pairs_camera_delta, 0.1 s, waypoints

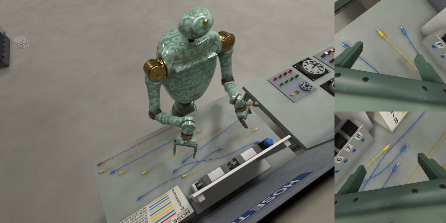R 105 264 959, -7 92 38, -98 -14 15, 110. L 548 54 1052, 60 61 52, -44 79 -43, 110. Base. Camera 1132, -6 -50 -86

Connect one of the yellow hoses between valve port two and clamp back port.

R: position x=+0 y=-1 z=+0 rotation rx=+0.0 ry=+0.0 rz=+0.0 | L: position x=-1 y=+0 z=-1 rotation rx=+0.0 ry=+0.0 rz=+0.0 | base forward=+28 left=+19 turn_left=+0.7
